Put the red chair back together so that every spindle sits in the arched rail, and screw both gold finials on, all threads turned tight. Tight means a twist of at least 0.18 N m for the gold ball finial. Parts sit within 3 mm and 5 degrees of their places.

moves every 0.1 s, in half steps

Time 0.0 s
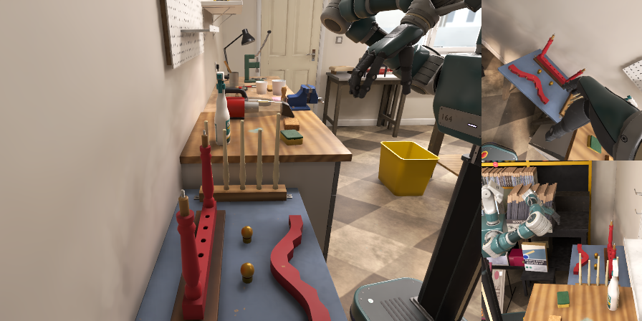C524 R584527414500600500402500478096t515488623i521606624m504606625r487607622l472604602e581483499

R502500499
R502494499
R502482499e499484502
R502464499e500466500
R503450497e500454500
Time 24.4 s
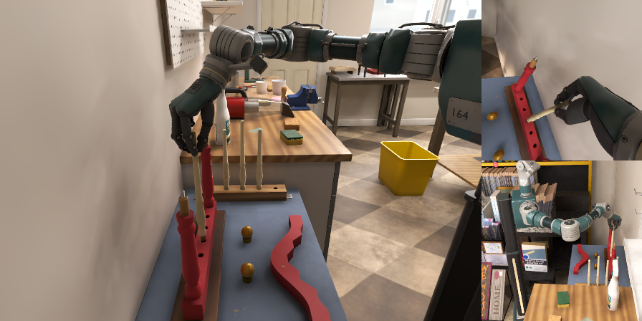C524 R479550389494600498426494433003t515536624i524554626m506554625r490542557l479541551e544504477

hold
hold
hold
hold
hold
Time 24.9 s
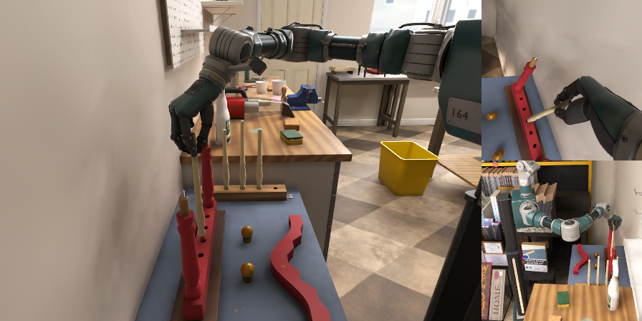C524 R479550389494600498426494433003t515536624i524554626m506554625r490542557l479541551e544504477

R504504497
R503508495
R503514495
R504514497
R504516499e500500500
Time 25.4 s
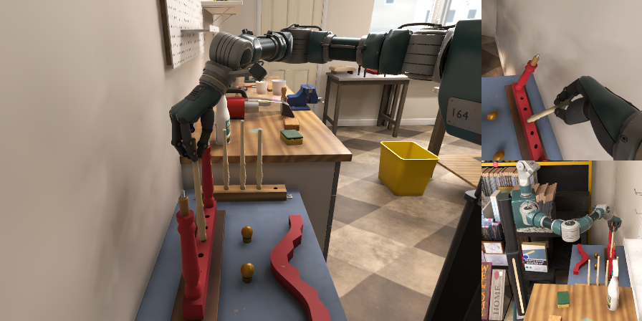C524 R479553388495600498426494433003t515536624i524554626m506554625r490542557l479541551e543505476

R504516499
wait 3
R502500498
hold
hold
R504500499
hold
Rt501506499i499496499m500498499
R502500498500502500500t500502500i500499500m500499500
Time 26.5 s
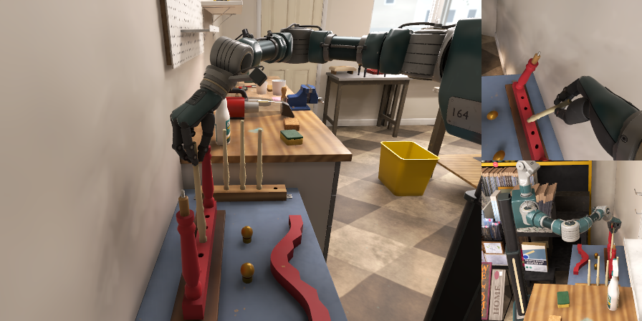C524 R479555389494600498426494433003t515536625i525554626m506554625r490542557l479541551e543505476

Rt500499500i500501500m500501500
R504500497500502500500t500499500m500501500
Rt500498500i500502500m500502500
R504496499t500498500i500502500m500503500
R502490500500498500500t500495500i500508500m500507500r500499501l500499501
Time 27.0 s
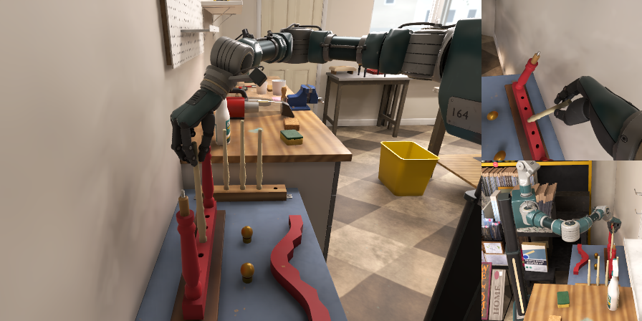C524 R479555389495600498425494434009t514533625i525557626m506557625r490542557l479541551e543505476

R502474498t501490499i499512499m500512499r500498503l500499504
R502460498i499512499m500511500r500498506l500499503
R504434497l501499506
R505416505t500498500i500503500r500500504
R516428534r500501503
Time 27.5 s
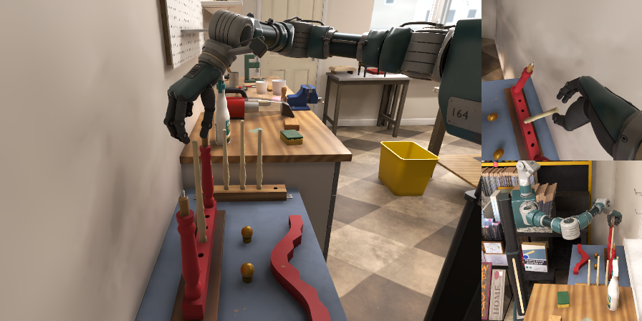C524 R479540389494600497426494433031t515524624i524570625m506569625r490540564l479539558e544501476

R525458569r500500502
R535488594500498500500r500500502l500500501e564506569
R537502602e570512568
R539512601e575516565
R538516599
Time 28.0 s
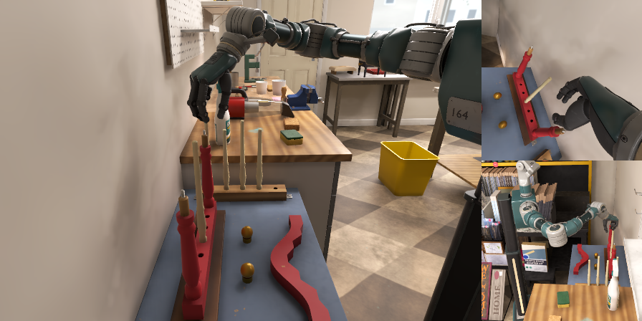C524 R487539414494600497426494433031t515524624i524570625m506569625r490540566l479539559e559503492

R538516599
R538518599
R537520601500498500500
R536524600
R536526600
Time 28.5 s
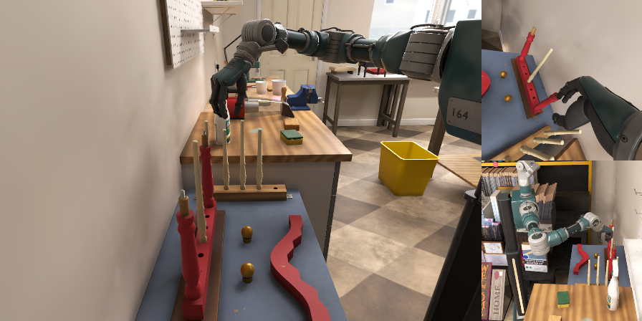C524 R496544440494600497427493432031t515524624i524570625m506569625r490540566l479539559e581508504

R536528598
R536532596
R532538588
R524554559
R513568528
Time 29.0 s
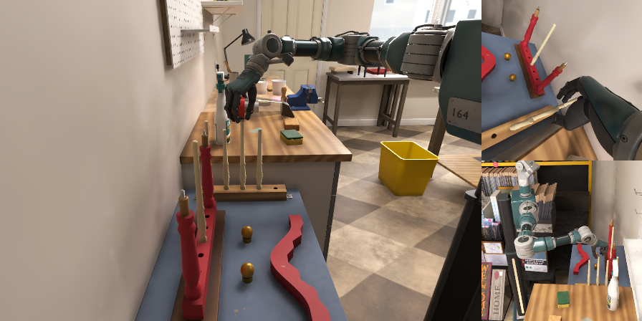C524 R503555461494600497427493432031t515524624i524570625m506569625r490540566l479539559e598511509

R505568505
R502554500
R502530498500500500500
hold
hold
hold
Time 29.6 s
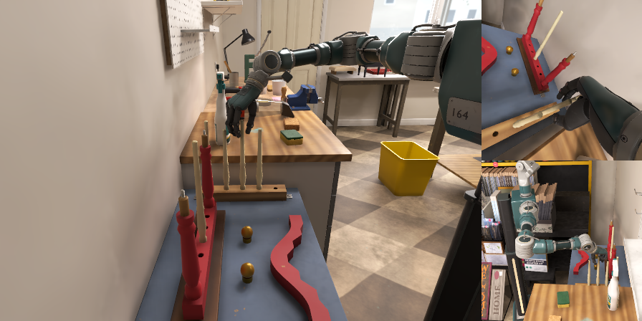C524 R503565462494600497427494432031t515524624i524570625m506569625r490540566l479539560e599510509

hold
hold
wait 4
Rt500504500i500497500m500496500
R501496496500502500500t500505500i500496500m500495500
R501494494i500496500m500495500
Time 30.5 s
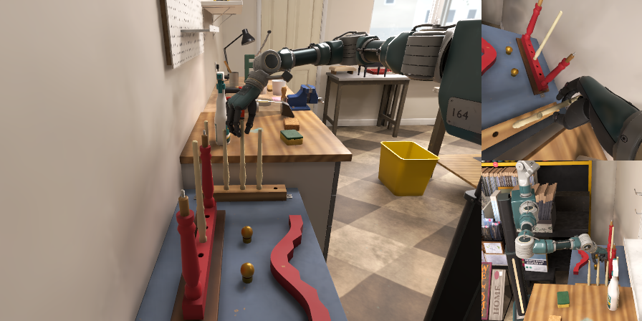C524 R503565461494600497427494432025t515527624i524567625m506566625r490540566l479539560e599510509

Rt500504500i500496500m501495500
Rt500504500i500496500m501495500
Ri500495500m500495500
Rt500504500i500495500m500495500
Rt500504500i500495500m500495500
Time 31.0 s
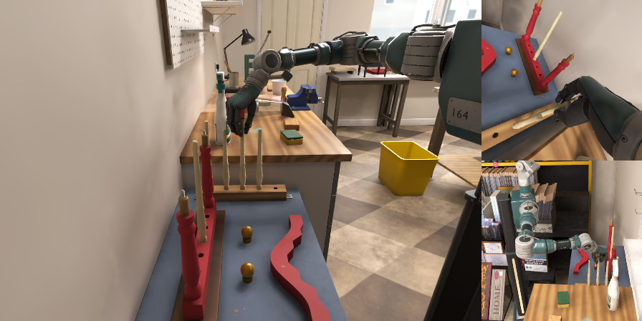C524 R503564461494600497426494433011t515533624i524560625m506558626r490540566l479539560e598510509

Rt500504500i500495500m500494500
Rt500504500i500495500m500494500
R504492497t499500500i500495500
R504486497t500504499i499499499m500499499
R502474498t501509497i499498498m499498498r500500498l500500498
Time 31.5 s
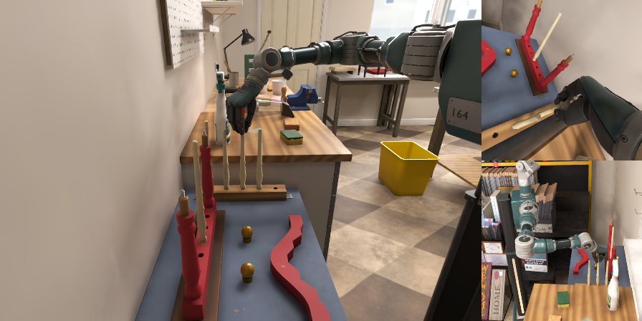C524 R503563461494600497426494433005t515535625i524556625m507553626r490540566l479539559e599510509

R501460496t501513496i499497498m499497497r500500497
R500442488t501511496i499495498l501500497
R498434474t501509497i498493498m500496498r500500497
R489450443i498492498m500498500r500500497l501500498
R480476414i498491497r500500497l500500498
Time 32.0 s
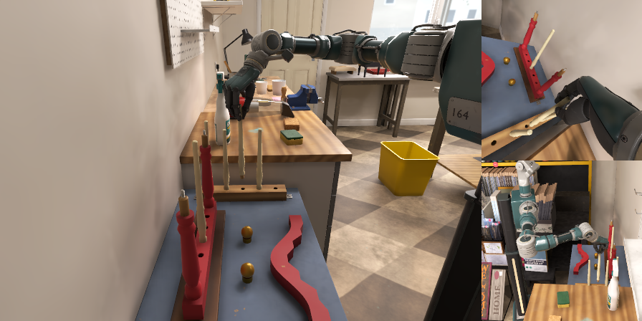C524 R502551456494600497426494433001t515538623i524558626m506551624r490540562l479540556e595510508

R477494396r500500497l500500498
R479498392
R485498391i498492497r500501497l500501498
R491498392t501505499i498494498m500501500l500501498
R493498392
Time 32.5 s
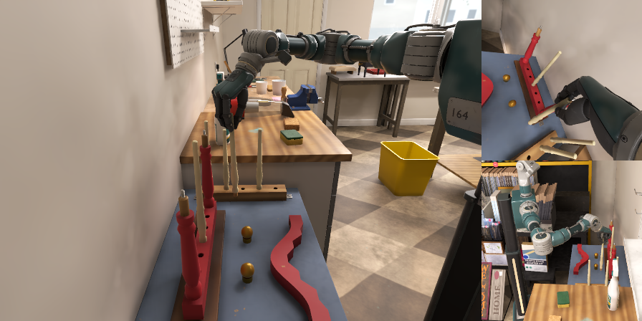C524 R496550426495600497426494433002t515537624i524557626m506551624r491541557l479541552e577509503

R493498392500498502500r499501499l500501499
R493498392t502506498r499502499
R495498391
R495498391
R493498392
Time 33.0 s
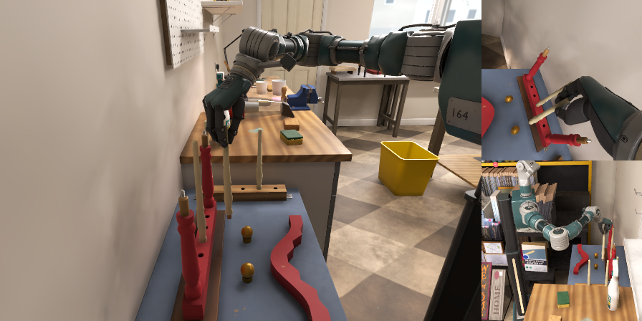C524 R494550399494600497427494432002t515537624i524557626m506551624r490543556l478541552e557509490

R491498396
R486500401
R473502417
R456504438
R444506464
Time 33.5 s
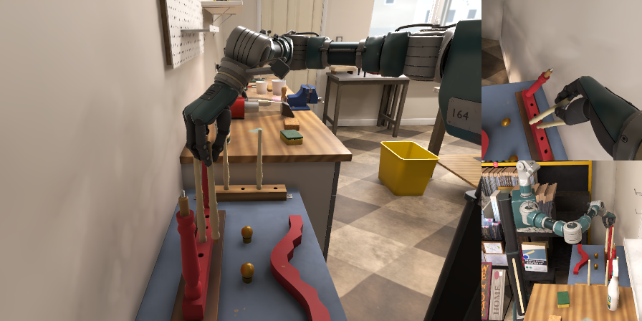C524 R486551378495600497427494432002t515537624i524557626m506551624r490543556l478541552e541510473

R442506481i498493497m501501501
R463504494
R488500498500498502500
Ri499492497
Rt501507498
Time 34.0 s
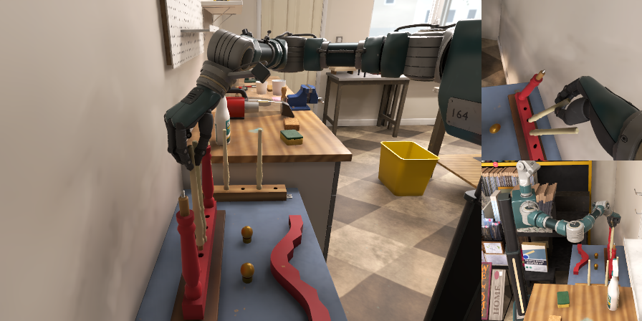C524 R479551377494600497427494432002t515537624i524557625m506551625r490543556l478541552e538511468

Rl500500499
Ri498492497
hold
hold
R501504496
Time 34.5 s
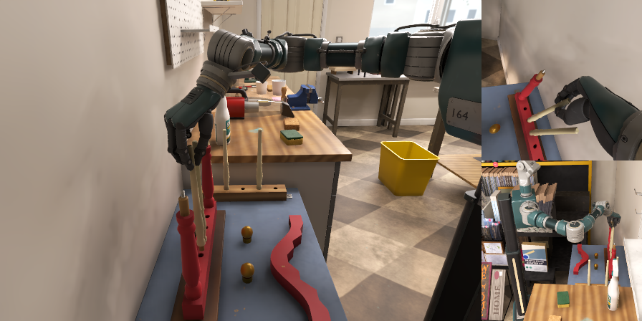C524 R479552377494600497427494432002t515537624i525557625m506551625r490543556l478541551e538511468

R497508496
R495512495
R495510497
R499506496
hold
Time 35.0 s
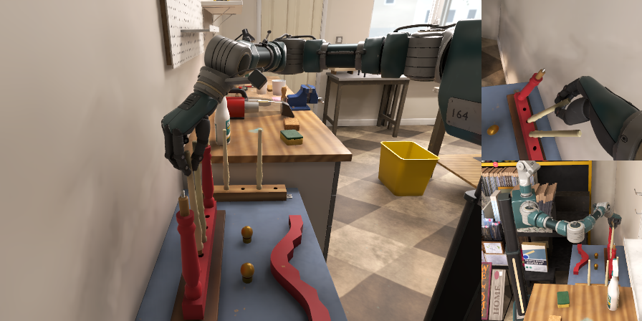C524 R478554376494600497427494432002t515537624i525557625m506551625r490543556l478541551e537512467

hold
hold
hold
R504504499
R504510499
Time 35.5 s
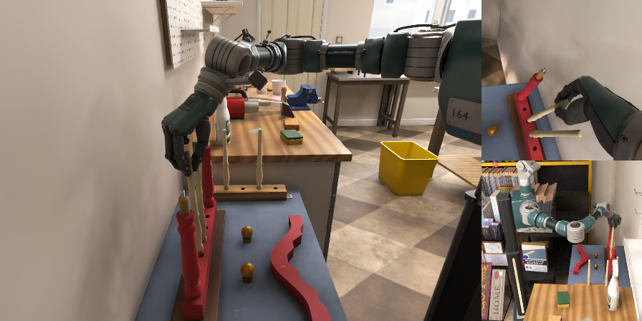C524 R478554376494600497427494432002t515537624i525557625m506551625r490543556l478541551e537512467

R504516499
R504516499
R504516499t502507498r500500499
R502516500
hold
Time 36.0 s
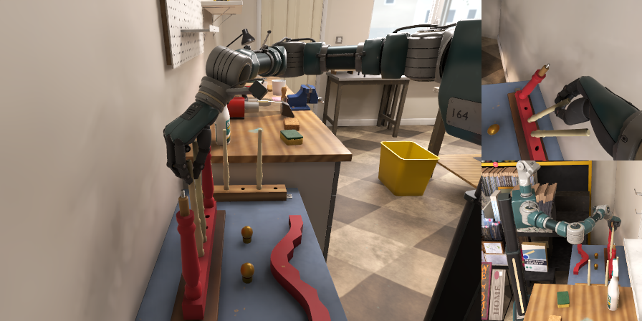C524 R478559376494600497427494432002t515537624i525557625m506551625r490543556l478541551e538514468

hold
R504498497
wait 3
R504500497500502500500t501504499i499496499
Rt501500500i500499500
R504500497500502500500t500499500i500501500m500501500
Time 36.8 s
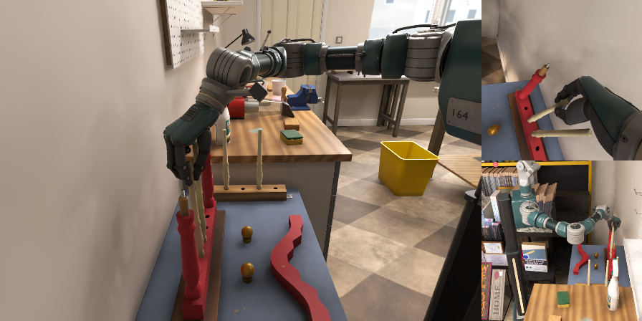C524 R478559376494600497427494432003t516537624i525558626m506551625r490543556l478541551e538515468

R502498500t500498500i500501500m500502500
R502494500t500498500i500502500m500503500
R502488500500498500500t500497500i500502499m500504500
R504476497t500492500i499508499m500513500r500499504l500499503
R504462497t500489500i499510500m500515500
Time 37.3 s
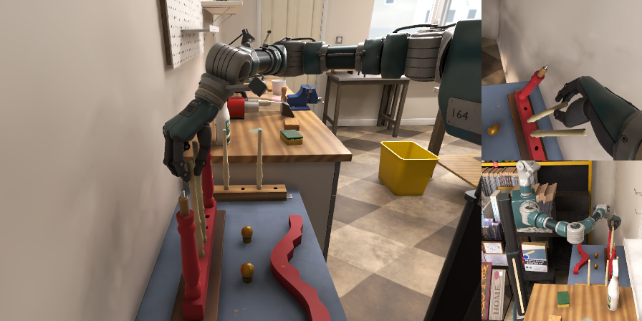C524 R478557376494600497427494432013t515532624i525562625m506558625r490542557l478541551e538514468

R502434498t500492500r500498507l501498506
R505416505l501499503
R518428534r500500503e519470529
R534456563r500500502l500500502e537482557
R543480588r500500502l501499502e555496576
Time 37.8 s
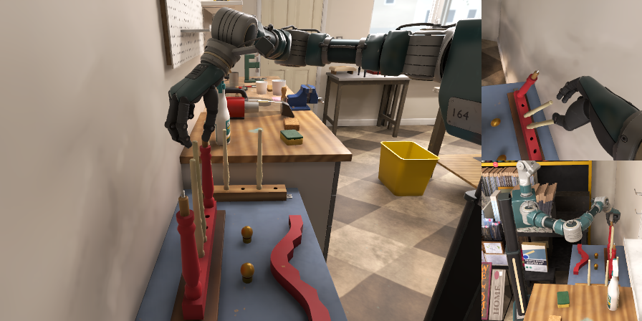C524 R482541385494600497427494432031t515524624i524570625m506569625r490541564l478539557e541508473

R548494596r500500502l501499502e566504581
R548504598l500500502e574504579
R548506596r500500501
R548506596
R548508596
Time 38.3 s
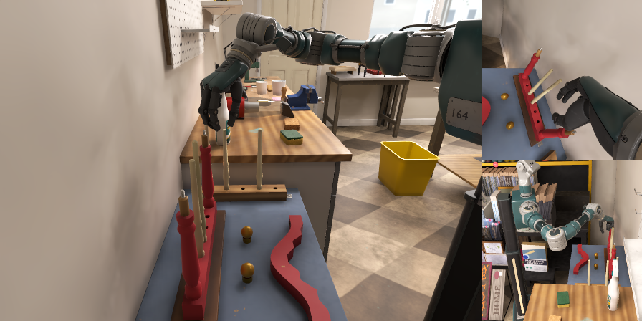C524 R494542411494600497427493432031t515524624i524570625m506569625r490540566l478539560e560509493

R548510598
R548512598
R548516596500500498500
R547518594
R546520596
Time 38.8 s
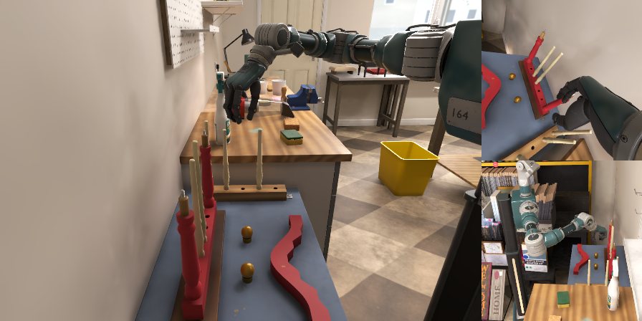C524 R505546436494600497427493432031t515524624i524570625m506569625r490540566l478539560e585509506

R548522596
R548522596
R547526592e591500512
R539540577e574506506
R529556556
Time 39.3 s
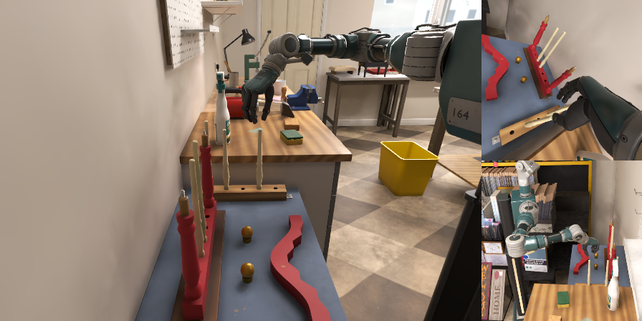C524 R515553457494600497427493432031t515524624i524570625m506569625r490540566l478539560e609508510

R517570530
R508576509
R502568500
R502554498
R502530498
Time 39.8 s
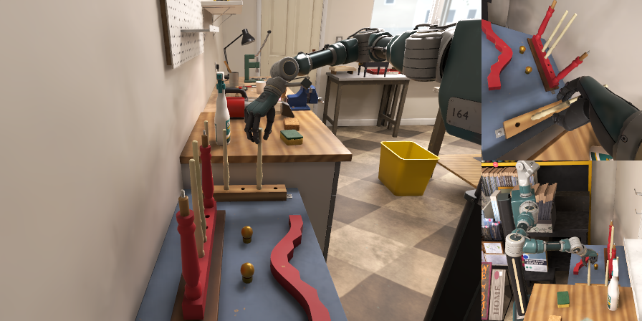C524 R517571461494600497427494432031t515524624i524570625m506569625r490540566l478539560e611508510

hold
hold
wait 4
R500498498
hold
hold
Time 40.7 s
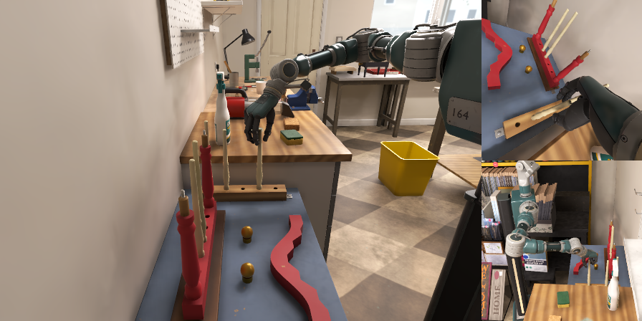C524 R517571461494600497427494432031t515524624i524570625m506569625r490540566l478539560e610508510

hold
R499500496500502500500t500504500i500495500m500496500
hold
R499498496t500504500i500495500m500496500
R500498498t500503500i500495500m500496500
R500498498t500503500i500495500m500496500
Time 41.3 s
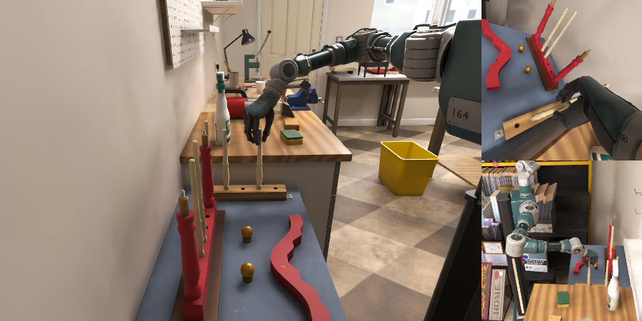C524 R516571461494600497427494432020t515529624i524563626m506564625r490540566l478539560e610508510

Rt500503501i500494500m500496501
Rt500503501i500494500m500496501
Rt500504500i500494500m500495500
Rt499506500i500494500m500494500
Rt499506500i500494500m500494500
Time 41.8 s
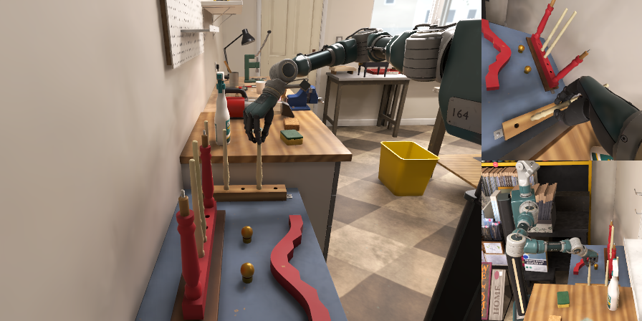C524 R516571461494600497427494432007t515534625i524555626m506557626r490540566l478539560e610508510

R502494498t500502499i499497499m500499499
R502486498t501506498i499497499m500498498r500500499
R502474498t501511496i498496498m499496497r500500497l501500498
R501458496t502510497i500500499
R494440485i500501499r500500497l501501497
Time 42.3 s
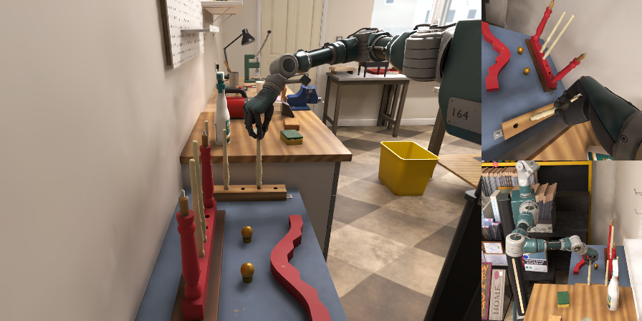C524 R516567461494600497427494432003t514535624i523549625m506556625r490540564l479539558e611507510

R485432470r500500497
R470452440r500500497l500500498
R456480416r500500497l500500498
R448498401
R445500399t501508497r500501497l500501498
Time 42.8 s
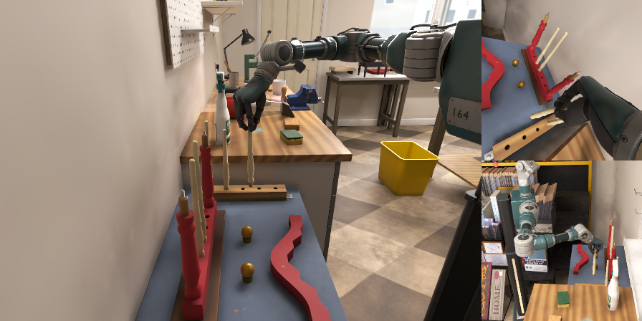C524 R508557446495600497427494432002t515535624i523549625m506556625r490540560l479540555e596508508

R448500401
R450498401500500502500
R450498405i500502500r500501499l500501499
R447498411e408506458
R442502428500498502500e420504456
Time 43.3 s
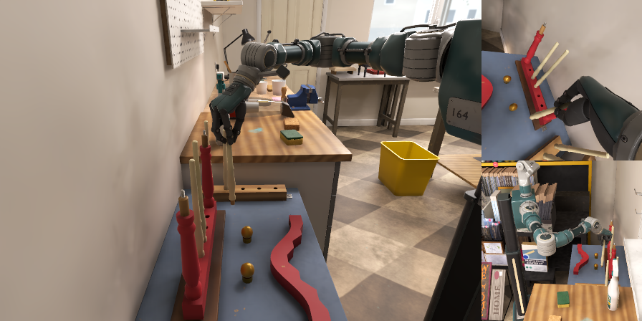C524 R494557421495600497426494432002t515535624i523549625m506556625r490542557l478541552e570511499

R437504447e430502457
R436508470t500509498i500501499m500495498r499501499l500500499
R439504484t500508498i500502499
R462502492m500496498
Rt500507498i500500499
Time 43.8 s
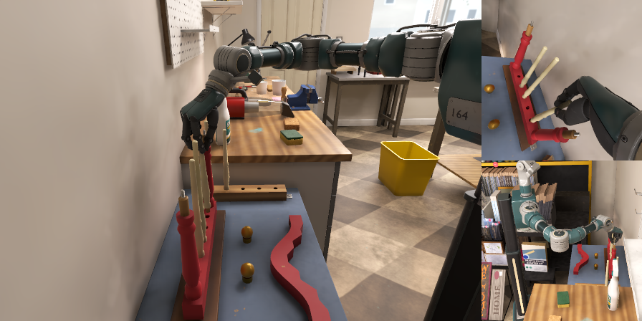C524 R478559413495600497427494432003t515536624i523551625m506556625r490543556l478541551e556512490

hold
Rt499506498
hold
hold
R499508504
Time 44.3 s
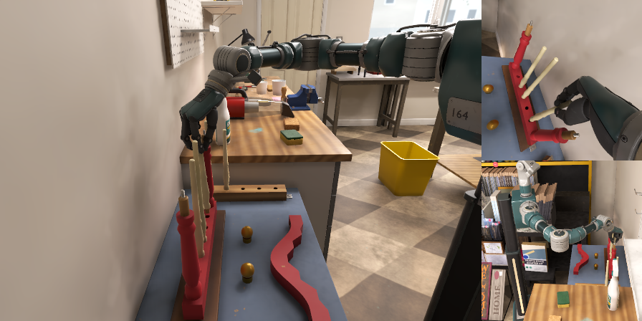C524 R478559413494600497427494432003t515536624i523552625m506557625r490543556l478541551e557512490

R494514511t499507498m500494497
R492518513
R492516511
R497510507
R500504502t499508498
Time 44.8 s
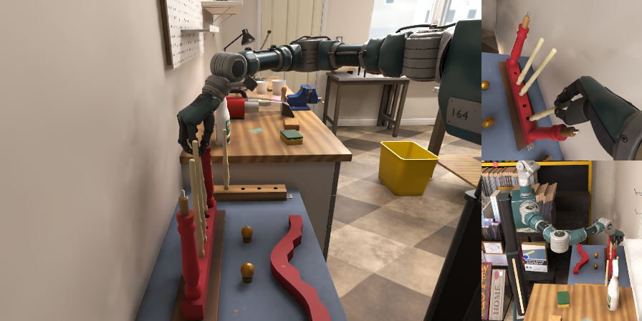C524 R476562416494600497427493432003t515536624i523551625m506556625r490543556l478541551e557513490

R504504499502500500500t499509497i500498499m500493497
hold
hold
R509498492m500494497
R514494486
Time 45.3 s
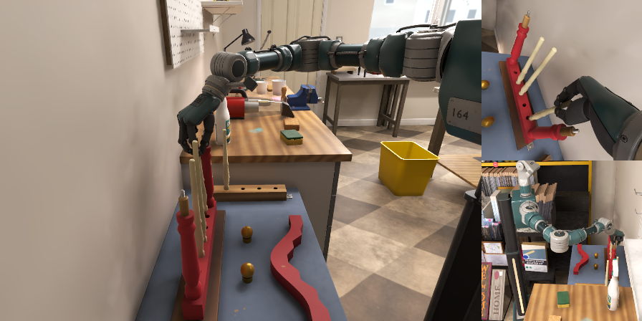C524 R476562416494600497427494432002t515537624i524551625m506557625r490543556l478541551e557513490

R512494488
R507494493m500492497
hold
hold
Rm499493497
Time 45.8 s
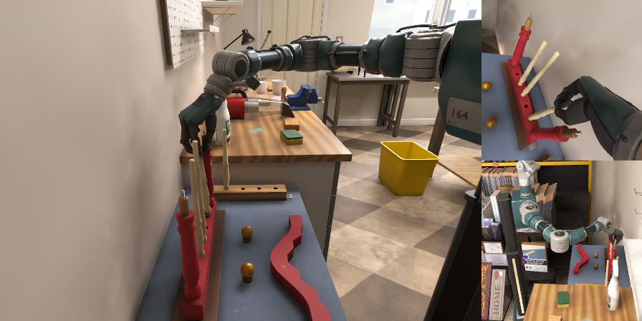C524 R477562415494600497427494432002t515537624i524551625m507557625r490543556l478541551e557513490

hold
hold
hold
hold
R506498499
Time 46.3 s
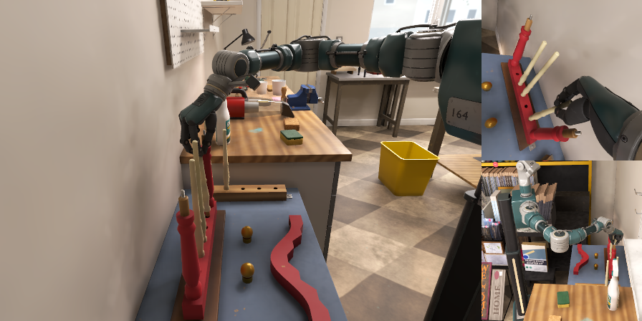C524 R477561415494600497427494432002t515537624i524551625m506557625r490543556l478541551e557513490

Rm500492496
hold
hold
R498498498
R496498499
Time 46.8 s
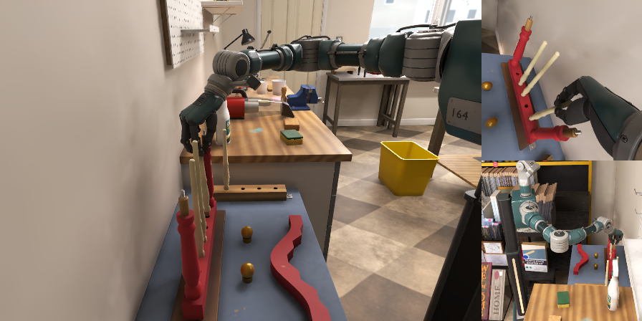C524 R477561415494600497427494432002t515537624i524551625m506557625r490543556l478541551e557513490

R496498499
hold
hold
R504498497
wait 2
R506496497
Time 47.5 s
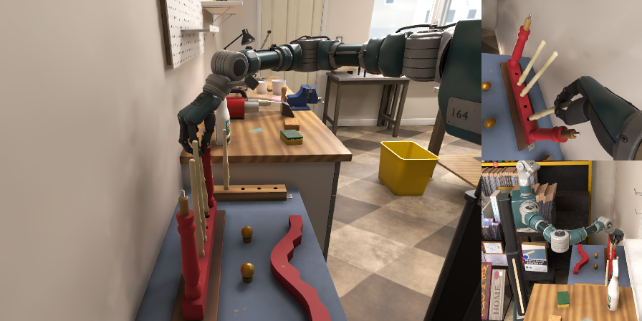C524 R476561415494600497427494432002t515537624i524551625m506557625r490543556l478541551e556513490

R508494497
hold
hold
hold
hold
hold
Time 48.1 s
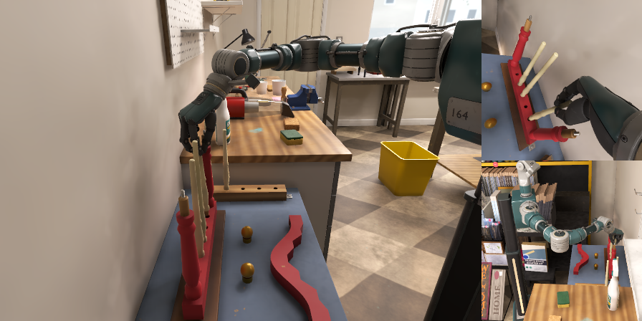C524 R477561415494600497427494432002t515537624i524551625m506557625r490543556l478541551e557513490

R504506499
R504514499
R504518499
R502516500
R502518500
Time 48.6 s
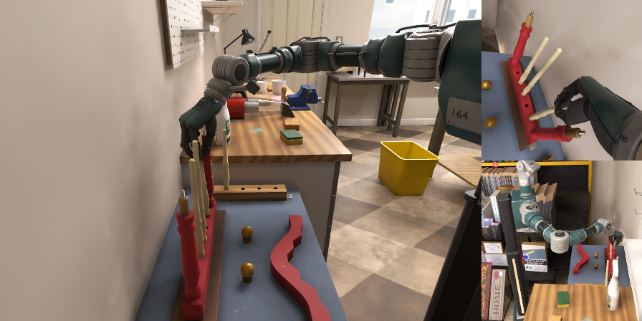C524 R477564415494600497427494432002t515537624i524551625m506557625r490543556l478541551e557514490

R504518497t498508497i499500500
R504510497
hold
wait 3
R502500498500502500500t499504499m500496499
Rt500500501m500499500
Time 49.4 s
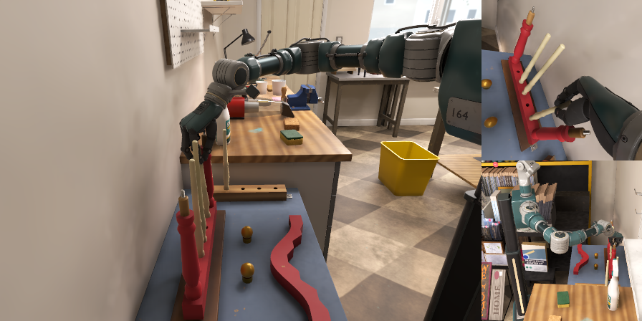C524 R477566415494600497427494432003t515536624i523552625m506557625r490543556l478541551e557515490

R504500497t500499500i500501500m500501500
Rt500499499i500502500m500502499
R504496499t500498499i500503500m500502499
R502490500500498500500t500498500i500503500m500503500
R502478498t500492500i500513500m500508500r500499502l500500501
